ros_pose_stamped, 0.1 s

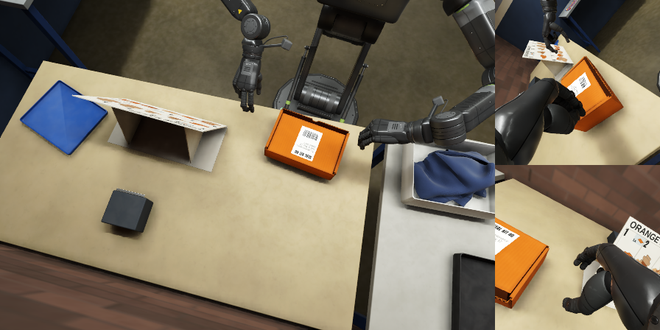R 485 -209 967, 13 17 -98, 99 -2 13, 62, tips 14 8 124, 23 85 126, 6 85 125, -10 40 66, -21 39 59. L 491 179 970, 11 -14 -98, 3 99 -14, 0, tips 14 -56 116, 21 -49 122, 4 -49 120, -13 -61 122, -28 -63 109. Base. Camera 964 -21 1818, -29 -14 -95, -38 93 -2
right_pose: {position: {x: 0.4855, y: -0.2088, z: 0.9667}, orientation: {x: -0.705, y: -0.701, z: -0.109, w: 0.014}}
right_gripper: {position: 0.0618}
right_thumb: {thumb_x: 0.0145, thumb_y: 0.0082, thumb_z: 0.1244}
right_index: {index_x: 0.0235, index_y: 0.0848, index_z: 0.1257}
right_middle: {middle_x: 0.0063, middle_y: 0.0851, middle_z: 0.1252}
right_ring: {ring_x: -0.0097, ring_y: 0.0402, ring_z: 0.0656}
right_little: {little_x: -0.0212, little_y: 0.0390, little_z: 0.0593}
left_pose: {position: {x: 0.4907, y: 0.1792, z: 0.9704}, orientation: {x: 0.012, y: 0.996, z: -0.070, w: 0.058}}
left_gripper: {position: 0.0000}
left_thumb: {thumb_x: 0.0141, thumb_y: -0.0558, thumb_z: 0.1163}
left_index: {index_x: 0.0215, index_y: -0.0488, index_z: 0.1217}
left_middle: {middle_x: 0.0039, middle_y: -0.0488, middle_z: 0.1204}
left_ring: {ring_x: -0.0125, ring_y: -0.0614, ring_z: 0.1216}
left_little: {little_x: -0.0275, little_y: -0.0634, little_z: 0.1090}
base: {forward: 0.0000, left: 0.0000, turn_left: 0.000}

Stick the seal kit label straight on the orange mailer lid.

right_pose: {position: {x: 0.4855, y: -0.2083, z: 0.9666}, orientation: {x: -0.705, y: -0.701, z: -0.109, w: 0.014}}
right_gripper: {position: 0.0622}
right_thumb: {thumb_x: 0.0146, thumb_y: 0.0078, thumb_z: 0.1244}
right_index: {index_x: 0.0235, index_y: 0.0850, index_z: 0.1257}
right_ring: {ring_x: -0.0097, ring_y: 0.0402, ring_z: 0.0657}
right_little: {little_x: -0.0212, little_y: 0.0391, little_z: 0.0596}
left_pose: {position: {x: 0.4925, y: 0.2203, z: 0.9775}, orientation: {x: 0.015, y: 0.993, z: -0.088, w: 0.084}}
left_gripper: {position: 0.0307}
left_thumb: {thumb_x: 0.0151, thumb_y: -0.0207, thumb_z: 0.1242}
left_index: {index_x: 0.0225, index_y: -0.0718, index_z: 0.1256}
left_middle: {middle_x: 0.0034, middle_y: -0.0699, middle_z: 0.1249}
left_ring: {ring_x: -0.0126, ring_y: -0.0732, ring_z: 0.1216}
left_little: {little_x: -0.0275, little_y: -0.0748, little_z: 0.1095}
base: {forward: 0.0000, left: 0.0002, turn_left: 0.000}
